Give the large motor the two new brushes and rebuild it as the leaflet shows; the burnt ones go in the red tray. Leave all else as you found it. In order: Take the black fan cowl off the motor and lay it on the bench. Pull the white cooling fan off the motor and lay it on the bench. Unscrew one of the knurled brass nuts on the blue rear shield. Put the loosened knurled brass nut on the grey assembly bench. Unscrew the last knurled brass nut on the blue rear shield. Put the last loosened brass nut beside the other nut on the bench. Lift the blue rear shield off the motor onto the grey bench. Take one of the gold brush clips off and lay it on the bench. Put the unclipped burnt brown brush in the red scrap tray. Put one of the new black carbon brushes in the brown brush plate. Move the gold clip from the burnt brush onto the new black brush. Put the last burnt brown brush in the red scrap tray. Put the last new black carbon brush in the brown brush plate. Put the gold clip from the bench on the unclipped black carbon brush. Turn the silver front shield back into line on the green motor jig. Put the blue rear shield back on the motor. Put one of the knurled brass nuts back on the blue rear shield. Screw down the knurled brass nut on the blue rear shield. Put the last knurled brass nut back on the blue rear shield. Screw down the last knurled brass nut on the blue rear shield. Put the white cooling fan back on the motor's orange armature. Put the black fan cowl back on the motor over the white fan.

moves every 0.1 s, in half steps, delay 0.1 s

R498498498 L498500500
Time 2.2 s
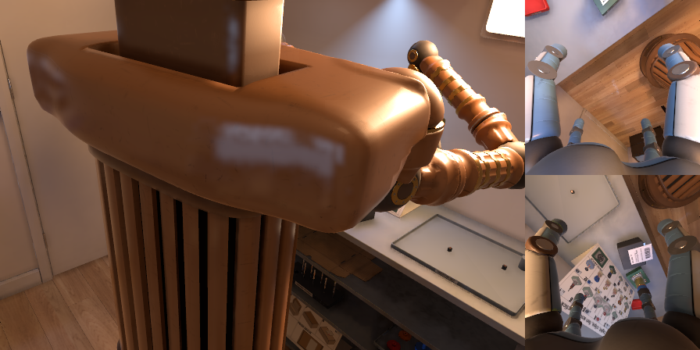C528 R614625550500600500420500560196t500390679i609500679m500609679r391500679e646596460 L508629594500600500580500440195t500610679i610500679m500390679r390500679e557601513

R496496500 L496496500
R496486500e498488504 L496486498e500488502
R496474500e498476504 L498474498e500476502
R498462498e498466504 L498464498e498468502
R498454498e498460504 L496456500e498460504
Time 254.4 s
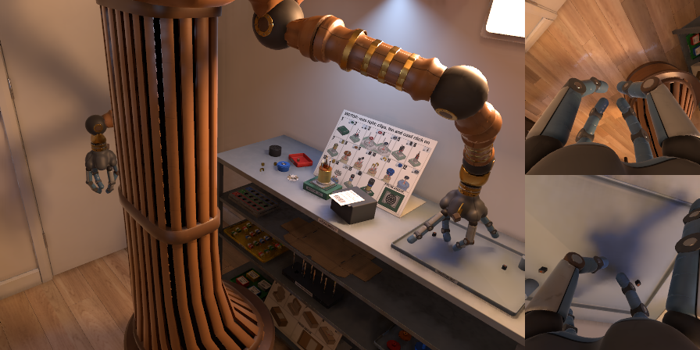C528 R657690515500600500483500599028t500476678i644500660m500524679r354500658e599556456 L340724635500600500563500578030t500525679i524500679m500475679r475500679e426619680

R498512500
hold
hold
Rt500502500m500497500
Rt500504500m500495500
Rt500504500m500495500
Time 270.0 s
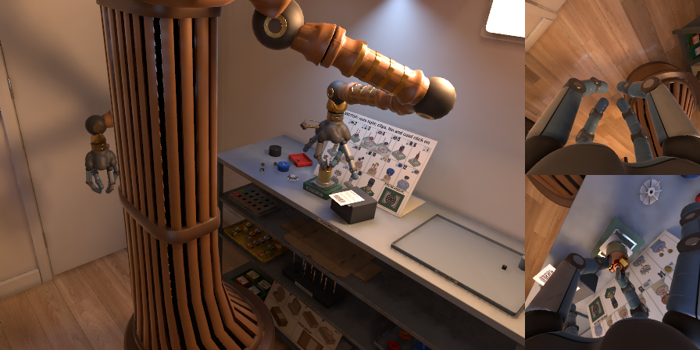C528 R569669603500600500582500558025t500478679i638500664m500522678r362500664e612574511 L340724635500600500563500578030t500525679i524500679m500475679r475500679e426619680

hold
Ri503500498r498500498
hold
R500496498r499500499
R500490498
R500482498i501500499
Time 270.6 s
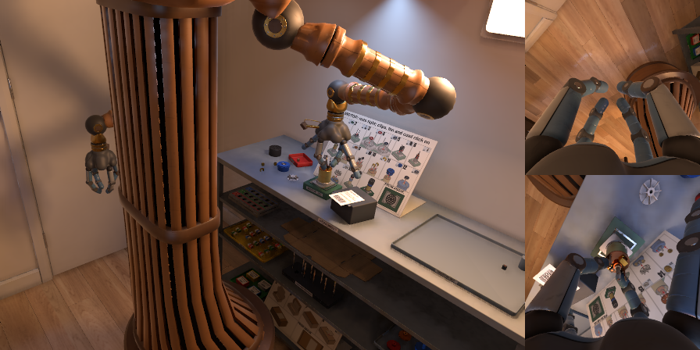C528 R569668603500600500582500558026t500478679i645500659m500523678r355500658e612574511 L340724635500600500563500578030t500525679i524500679m500475679r475500679e426619680

R500478498
R498474498
R498464498i502500498e508478503
R498454498e510472505
R496446502e509472509
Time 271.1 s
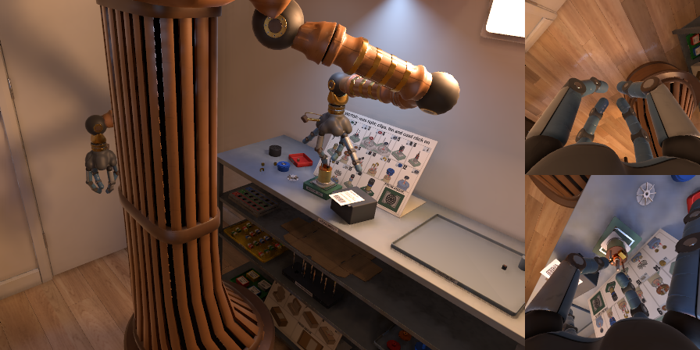C528 R569660603500600500582500558026t500478679i644500659m500523678r354500658e613571511 L340724635500600500563500578030t500525679i524500679m500475679r475500679e426619680

R491444507t500502500m500498500
R489458515t500503499i502500498m500497499
R487476517t500507497i499500500m500491496r505500504
R489490511t500501500i502500498m500499500r499500500
Rt500504498i502500498m500495497r502500502
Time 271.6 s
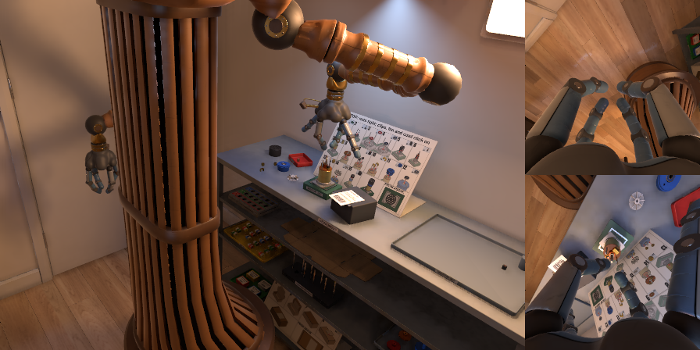C528 R566650607500600500582500558015t500483677i641500662m500517676r357500660e615566515 L340724635500600500563500578030t500525679i524500679m500475679r475500679e426619680

Rt500497502i506500495m500503503r497500498
Rm500503502
hold
hold
hold
hold
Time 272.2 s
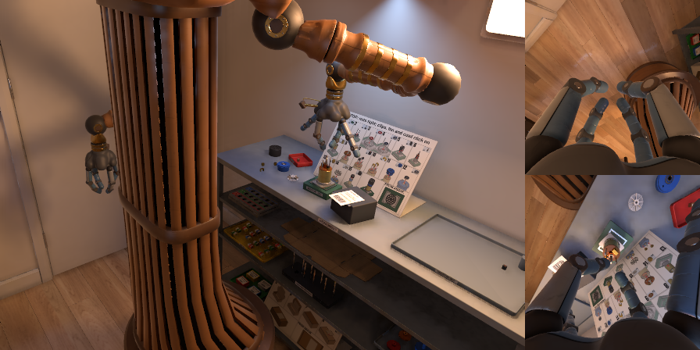C528 R566650607500600500582500558021t500480679i645500658m500520679r354500657e615566516 L340724635500600500563500578030t500525679i524500679m500475679r475500679e426619680

hold
R496514502
R494532505
R494550505
R496558504e491528509
R498558500e491524507
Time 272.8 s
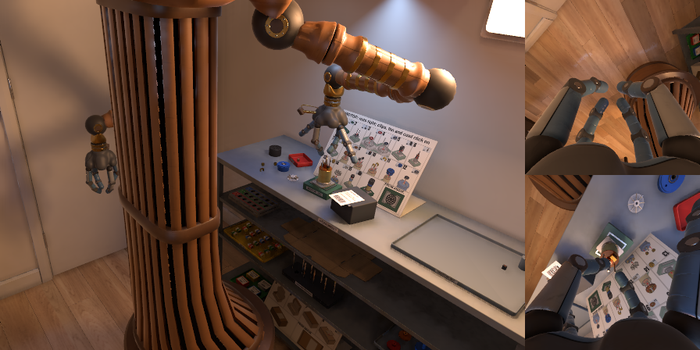C528 R565658608500600500582500558021t500480679i645500658m500520679r354500657e614570518 L340724635500600500563500578030t500525679i524500679m500475679r475500679e426619680

R500550498e490524505
R498536496e492520499
R498522498e496512500
R500510498
R500502498
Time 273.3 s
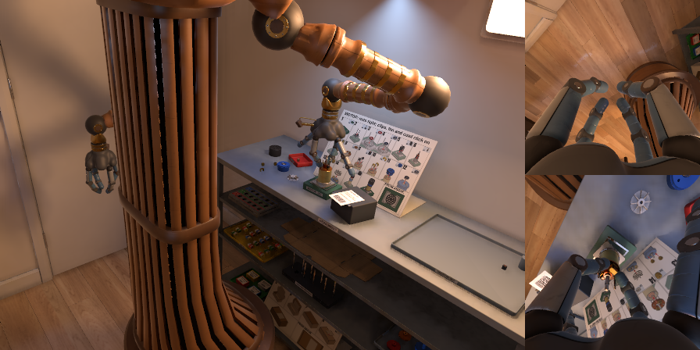C528 R565669609500600500582500558021t500480679i645500658m500520679r354500657e612576519 L340724635500600500563500578030t500525679i524500679m500475679r475500679e426620680

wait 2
Rt500505500m500495500
hold
Rt500501500m500495500
Rt500502499m500496498
Rt500508495i497500502m500489493r503500503
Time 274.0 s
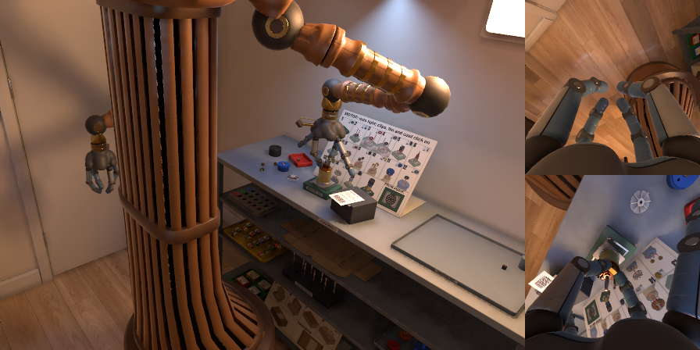C528 R565669609500600500582500558015t500483679i645500658m500517679r354500657e612576519 L340724635500600500563500578030t500525679i524500679m500475679r475500679e426620680

Rt500514492i493500506m500483489r507500506
Rt500514492i491500507m500482489r508500507
Ri493500505r508500506
Ri495500504r508500506
Ri498500501r508500506
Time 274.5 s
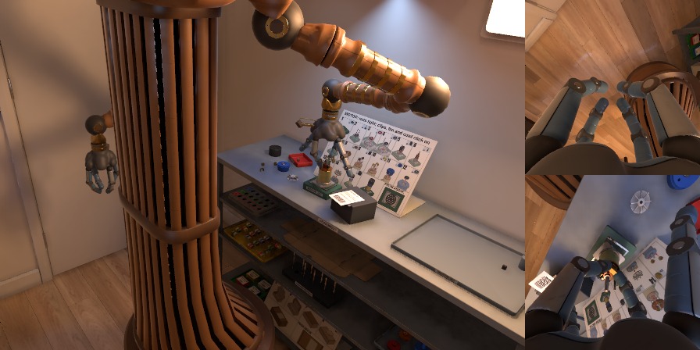C528 R565669609500600500582500558011t500485678i630500670m500515678r364500666e612576519 L340724635500600500563500578030t500525679i524500679m500475679r475500679e426620680

Rr508500505
R500500496502500498500t500519488m500474483
R498502496504500494500t500520487i495500503m500472481
R496504496507500489500t500520487i494500504r506500503
R495504494511500485500i494500503r507500504
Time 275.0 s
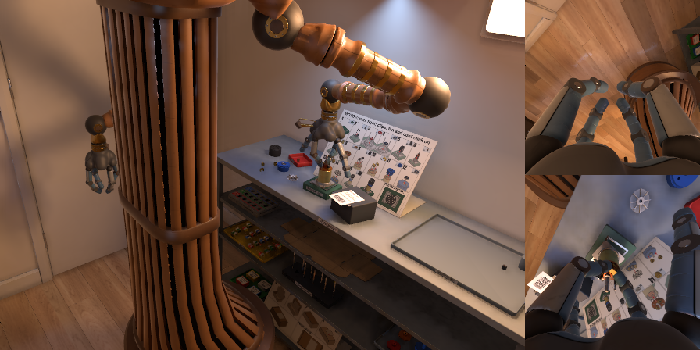C528 R565669609503600502582496558010t500486677i627500672m500515678r373500672e612576518 L340724635500600500563500578030t500525679i524500679m500475679r475500679e426620680

R495504494514500481500t500519488m500471480r507500504
R493502493514500479500i498500501r505500502
R495498494511500485500i496500502
R496494496507500493500t500518489r503500501
R500490498498500502500e506488503
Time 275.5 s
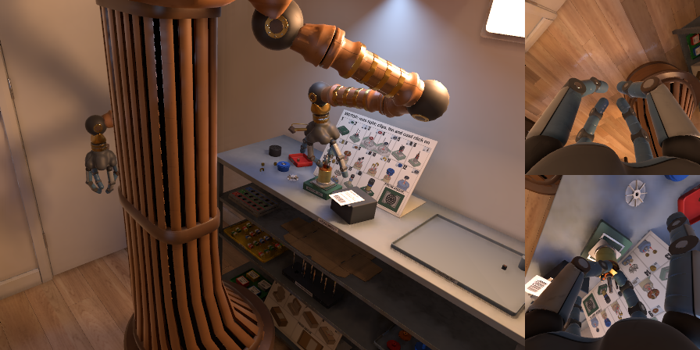C528 R564669608518598512580478556010t500486677i621500675m500516678r382500676e611578517 L340724635500600500563500578030t500525679i524500679m500475679r475500679e426620680

R504486500489500515500e507480507
R506484503484500523500t500519488i498500501r502500501e507480507
R508484503484500525500e505484508
R506486503486500519500
hold
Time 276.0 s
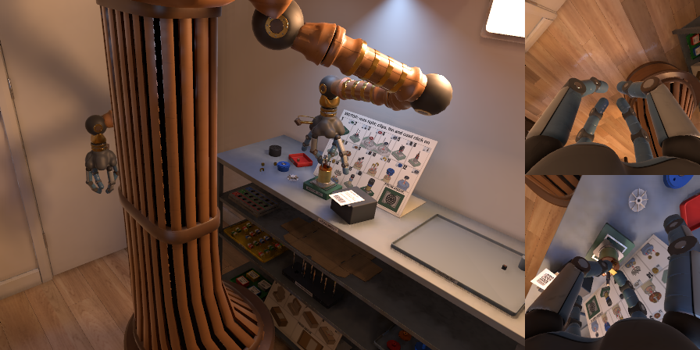C528 R565665608502600501582497557010t500486678i618500677m500515678r384500677e613574518 L340724635500600500563500578030t500525679i524500679m500475679r475500679e426619680

hold
hold
R500490498t500518489m499473482
R500478498t500516491m499476485
R500460498t500514492m499478486
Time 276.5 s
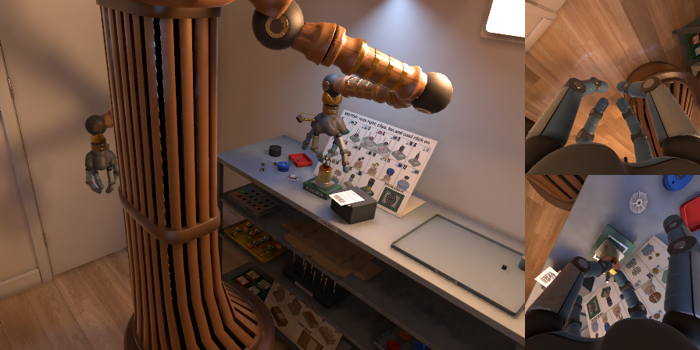C528 R565663609500600500582500557010t500486678i618500677m500515678r385500677e613573519 L340724635500600500563500578030t500525679i524500679m500475679r475500679e426620680

R500450496t500513492m500480487
R505452488t500512493m500481489e511470489
R512462479m500482489e510472479
R517482471m500483490e505486468
R521500470t500511494e503492466
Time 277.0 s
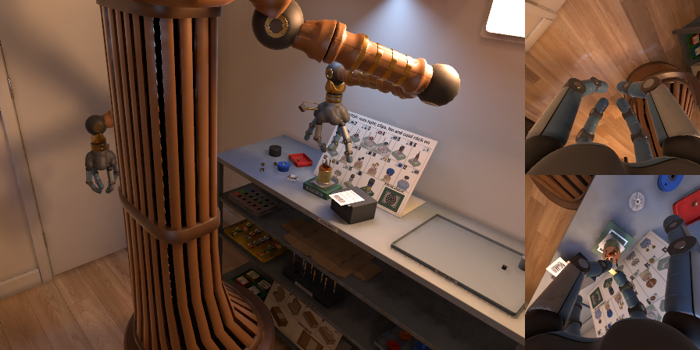C528 R566652606500600500582500557011t500485678i618500677m500516678r385500677e615567516 L340724635500600500563500578030t500525679i524500679m500475679r475500679e426619680

R514506479
hold
hold
Rm500484491
hold
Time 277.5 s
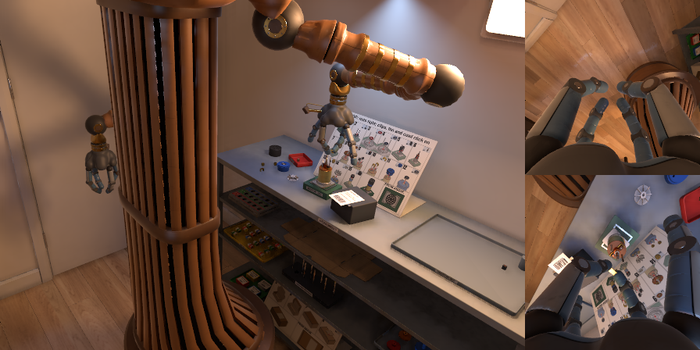C528 R569653603500600500582500557011t500485678i617500677m500515678r385500677e615566511 L340724635500600500563500578030t500525679i524500679m500475679r475500679e426620680

hold
hold
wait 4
R500516498
R500536498
R498550498
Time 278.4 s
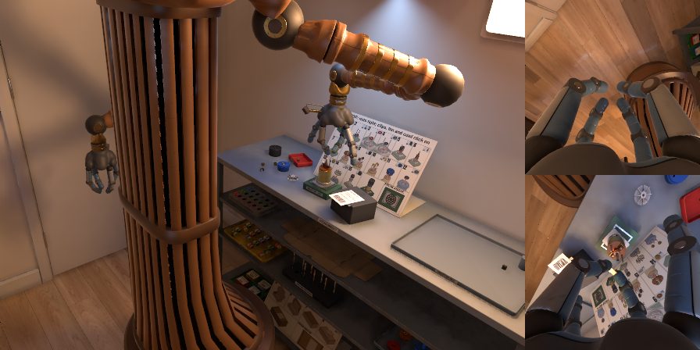C528 R569655603500600499582500557011t500485678i617500677m500516678r385500677e615567511 L340724635500600500563500578030t500525679i524500679m500475679r475500679e426620680

R498554498
R498546498e494520499
R500530498
hold
R498502496
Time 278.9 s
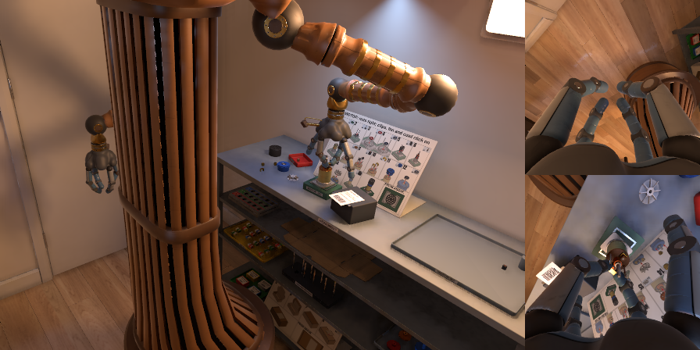C528 R569667603500600499582500557011t500485678i617500677m500516678r385500677e613573512 L340724635500600500563500578030t500525679i524500679m500475679r475500679e426619680

hold
R500500498
hold
R500502498
R498504498
R498504498
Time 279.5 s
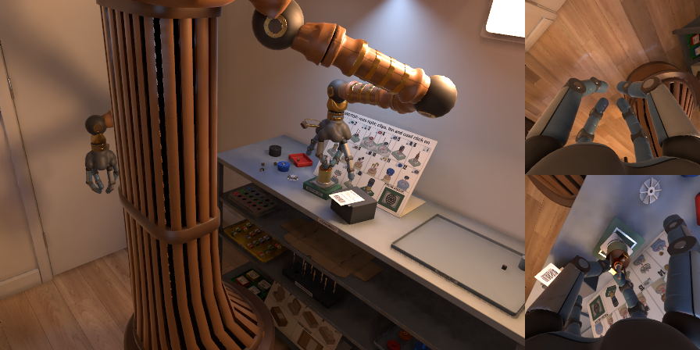C528 R569668603500600499582500557011t500485678i617500677m500516678r385500677e613573512 L340724635500600500563500578030t500525679i524500679m500475679r475500679e426619680

R498502496t500512493m501483490
R496502496
R496502496
R496502496
R496502496
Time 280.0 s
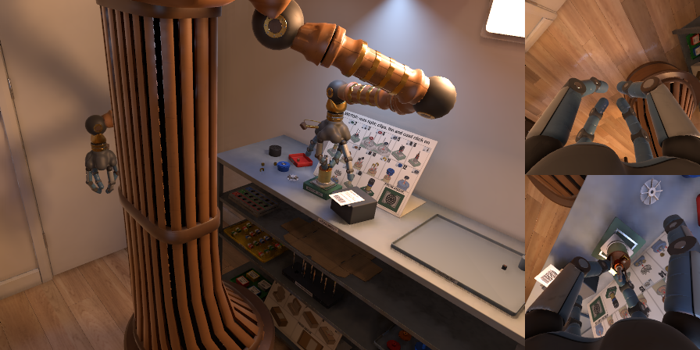C528 R568668603500600500582500557011t500485678i617500677m500515678r385500677e612574512 L340724635500600500563500578030t500525679i524500679m500475679r475500679e426619680

hold
R500504498
R500506498
R500506498
R500506498m500485492
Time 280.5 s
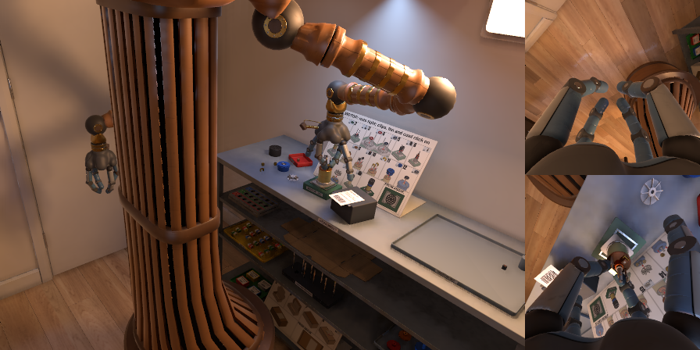C528 R568669602500600500582500557011t500485678i617500677m500515677r385500677e612574512 L340724635500600500563500578030t500525679i524500679m500475679r475500679e426619680

hold
hold
R500500498
R500496498t500510494m500489494
R500496498t500503498m500496498
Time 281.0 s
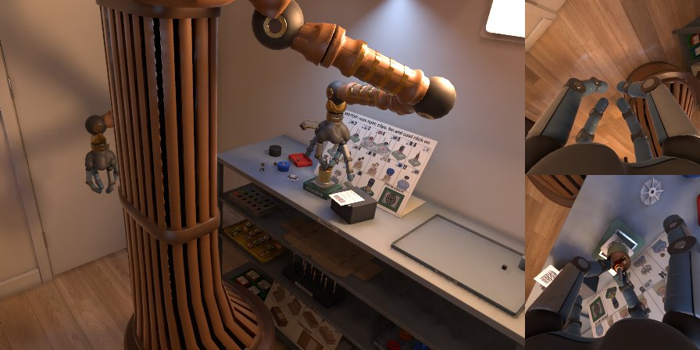C528 R568669603500600500582500557011t500484678i617500677m500515677r385500677e612574512 L340724635500600500563500578030t500525679i524500679m500475679r475500679e426619680

Rt500499500m500500499
Rt500499500m500501499
Rt500498500
Rt500498500m500502500
Rt500496500m500503500
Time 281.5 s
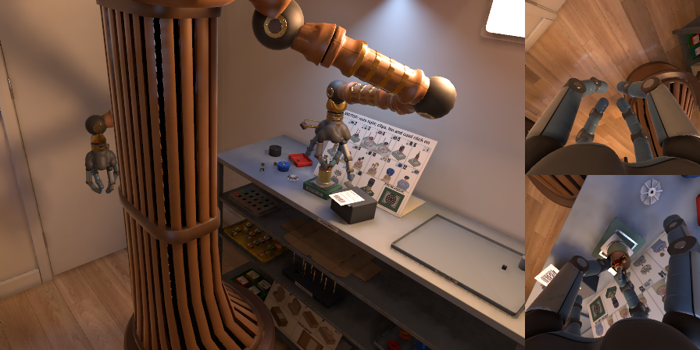C528 R568668603500600500582500557015t500482679i617500677m500517677r385500677e612574512 L340724635500600500563500578030t500525679i524500679m500475679r475500679e426619680

Ri502500499r498500499
Rt500497500i514500492m500503501r485500492
Ri520500488r480500489
Ri520500487m500502501r481500488
Ri514500490m500502501r485500489
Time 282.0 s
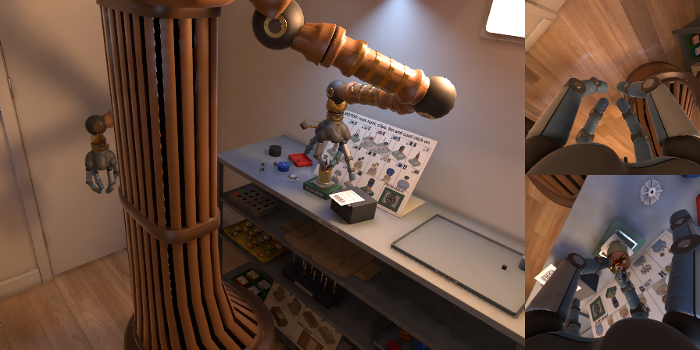C528 R568668603500600500582500557024t500478679i630500670m500521678r372500671e612574512 L340724635500600500563500578030t500525679i524500679m500475679r475500679e426619680

Ri509500493r489500491
hold
Ri503500497r496500497
Rr498500498
hold
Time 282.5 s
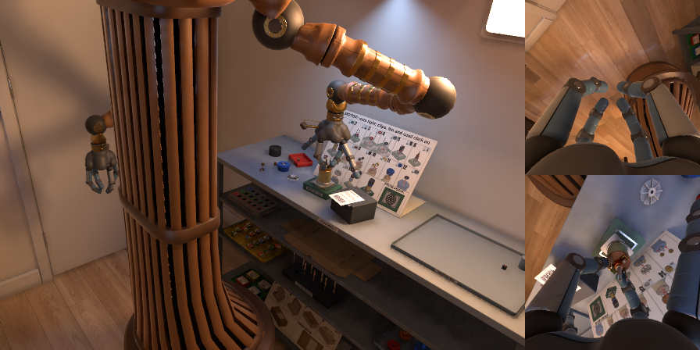C528 R568668603500600500582500557025t500477679i644500659m500522679r355500658e612574512 L340724635500600500563500578030t500525679i524500679m500475679r475500679e426619680

hold
hold
Rt500503500m500498500
Rt500505500m500496500
Rt500505500m500495500
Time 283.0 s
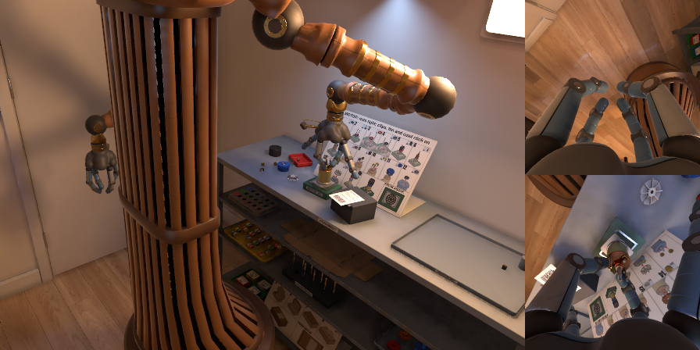C528 R568668603500600500582500557025t500478679i645500658m500522679r360500663e612574512 L340724635500600500563500578030t500525679i524500679m500475679r475500679e426619680

Rt500505500m500495500r494500495
Rt500505500m500495500
Rt500505500m500499500
Rt500502498m500495497r498500498
Rt500506495i495500504m500487492r503500502
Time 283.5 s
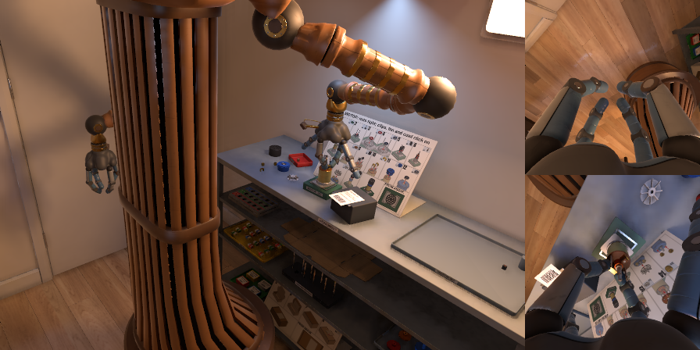C528 R568668603500600500582500557014t500485680i645500658m500518680r355500658e612574512 L340724635500600500563500578030t500525679i524500679m500475679r475500679e426619680

Rt500510493i492500506m500481489r507500506
Rt500511493i492500506r508500506
Rt500511494i492500506r508500506
R498500498i492500506r508500506
R498502498i492500505r508500505
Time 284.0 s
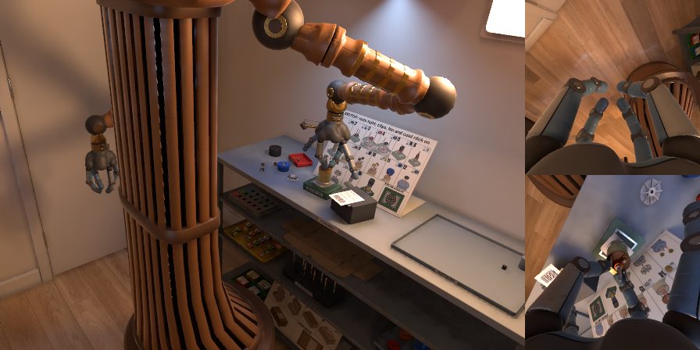C528 R568668603500600500582500557011t500486678i637500665m500516678r363500665e612574512 L340724635500600500563500578030t500525679i524500679m500475679r475500679e426619680

R498504498i492500505r508500505
R498504498i492500505r508500505
R498504498i492500505r508500505
Ri491500504r509500505
Ri492500504
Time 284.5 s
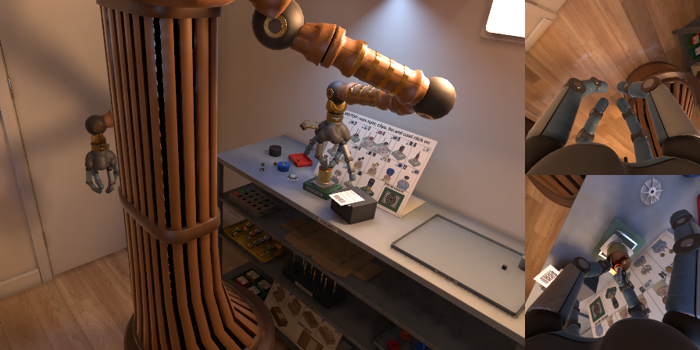C528 R568669603500600500582500557011t500486678i624500673m500516678r375500673e612575512 L340724635500600500563500578030t500525679i524500679m500475679r475500679e426619680

hold
R498500498i497500502r503500501
R498498498
R498494498t500508496m501487493
Rt500503499i501500500m500495498r499500500
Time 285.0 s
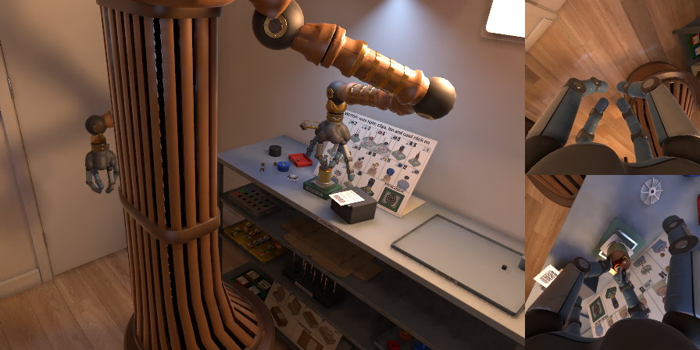C528 R568669603500600500582500557011t500486678i616500677m500516678r383500677e612575512 L340724635500600500563500578030t500525679i524500679m500475679r475500679e426619680

Rt500499500i501500499m500501500r498500499
Rm500501500
Rt500498499m500501499
Rt500498499m500502499
Rt500495500i506500498m500504500r495500498
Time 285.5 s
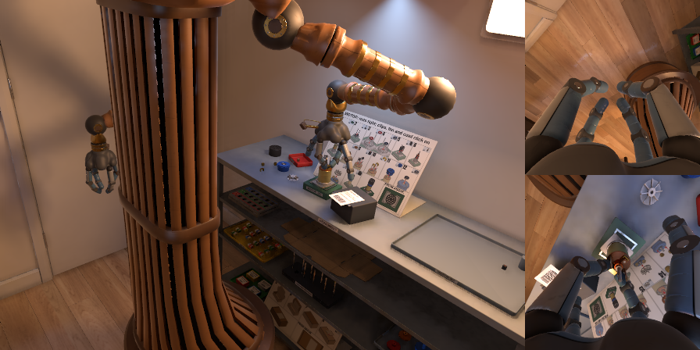C528 R568668603500600500582500557016t500484678i616500676m500519679r382500676e612574512 L340724635500600500563500578030t500525679i524500679m500475679r475500679e426619680

Rt500495501i515500492m500504500r486500492
Ri517500490r483500490
Ri516500489r484500489
Rt500499500i514500490r486500490
Ri510500492r490500492
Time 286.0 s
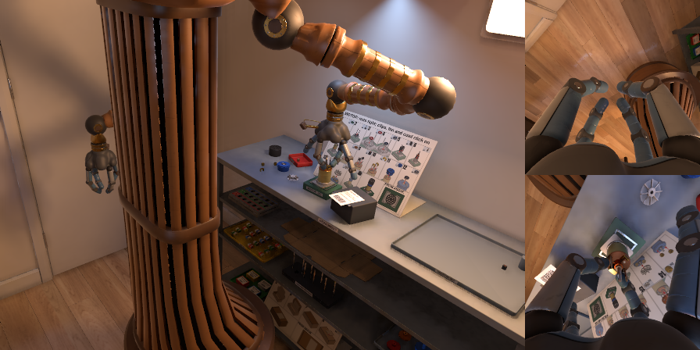C528 R568668603500600500582500557025t500478679i634500667m500523678r365500666e612574512 L340724635500600500563500578030t500525679i524500679m500475679r475500679e426619680

Ri507500494
hold
Rr496500497
R500496498i501500499
R500490498r498500498
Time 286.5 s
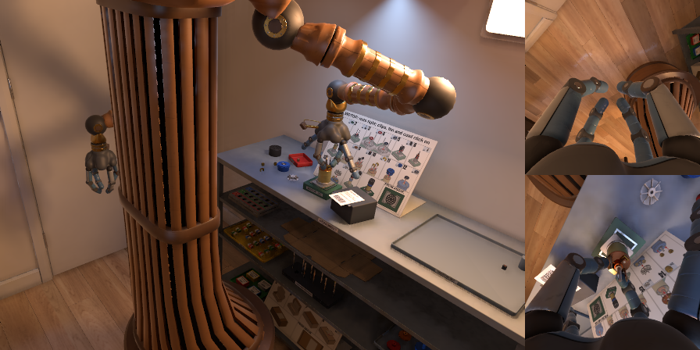C528 R568668603500600500582500557026t500478679i645500658m500523678r356500660e612574512 L340724635500600500563500578030t500525679i524500679m500475679r475500679e426619680

R498482498r499500499
R498478498e506486501
R500474498e506484503
R498464498e508480499
R498454498e508478501
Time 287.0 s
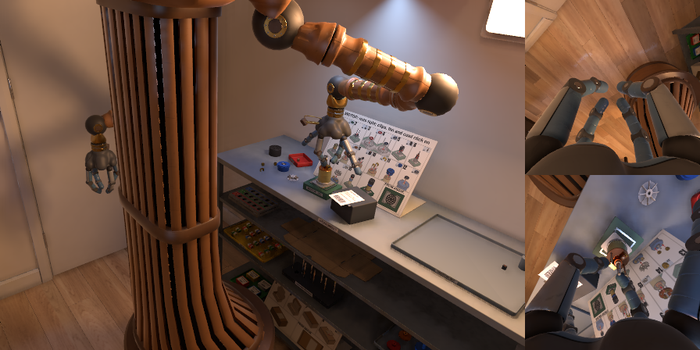C528 R568664603500600500582500557026t500478679i645500657m500523678r354500657e613572512 L340724635500600500563500578030t500525679i524500679m500475679r475500679e426619680

R498448504e509474507
R493446509t500502500m500498500e509476515
R489458515t500502499i500500501m500498499r501500501e506484523
R489476517t500505497i498500502m500492496r504500504e502492526
R491490511t500499500i500500501m500499500r500501500
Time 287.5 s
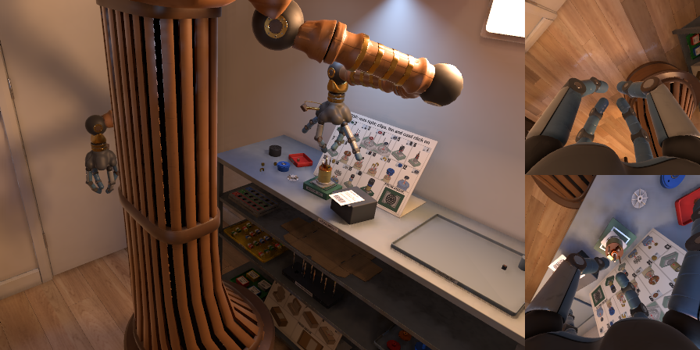C528 R567651605500600500582500557023t500479678i646500657m500522678r354500658e615566514 L340724635500600500563500578030t500525679i524500679m500475679r475500679e426620680

R496498504t500503499i498500502m500495498r502500501
Rt500507497i492500506m500491495r504500503
Rt500510495i492500506m500486492r507500505
Rt500497503i503500497m500505504r493500494
Rt500495503i506500495m500506504r491500492
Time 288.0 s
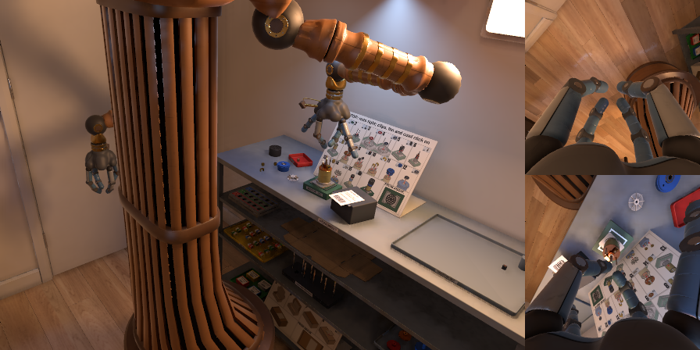C528 R566650607500600499582500557004t500487674i638500664m500510672r364500666e615565517 L340724635500600500563500578030t500525679i524500679m500475679r475500679e426619680

Rt500493504i507500495m500510506r489500491
Rr495500496
Rr495500496
R500500498
R496512502
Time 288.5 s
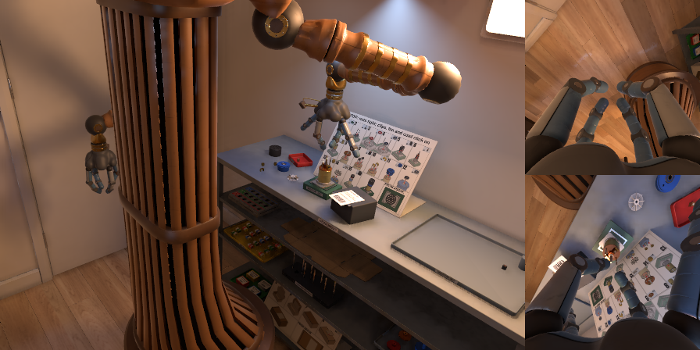C528 R566650607500600499582500557020t500480679i646500657m500519678r355500659e615565517 L340724635500600500563500578030t500525679i524500679m500475679r475500679e426619680

R492528505
R492546505r498500498
R496558504
R496558500e492528503
R498550498e494520501
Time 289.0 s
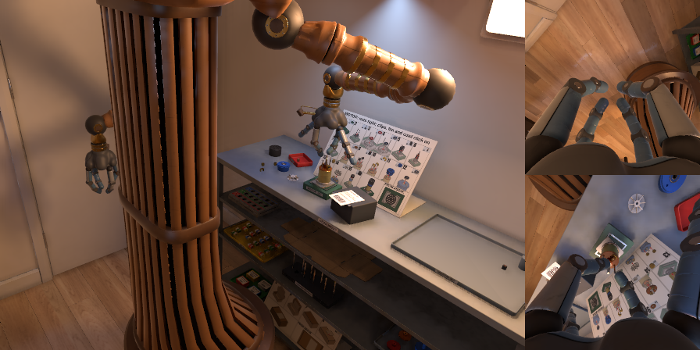C528 R565659608500600499582500557020t500480679i646500657m500520679r356500659e613571519 L340724635500600500563500578030t500525679i524500679m500475679r475500679e426619680

R498536498
R500524498
hold
R500502496
hold
